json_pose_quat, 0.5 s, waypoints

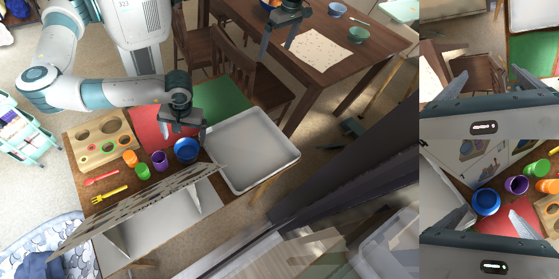R 648 -78 93, -1 0 -100, -66 -75 1, 122. L 512 418 209, 0 0 -100, 0 -100 0, 128. Base. Camera 1026 -227 750, -43 30 -85, 51 86 5
{"right": {"position": [0.648, -0.078, 0.093], "rotation": [0.003, 0.935, -0.354, -0.007], "gripper": 0.122}, "left": {"position": [0.512, 0.418, 0.209], "rotation": [0.000, 1.000, 0.000, -0.001], "gripper": 0.128}, "base": [0.000, 0.000, 0.000]}

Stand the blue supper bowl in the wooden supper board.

{"right": {"position": [0.664, -0.079, 0.078], "rotation": [0.000, 0.925, -0.380, 0.001]}, "left": {"position": [0.512, 0.417, 0.209]}}
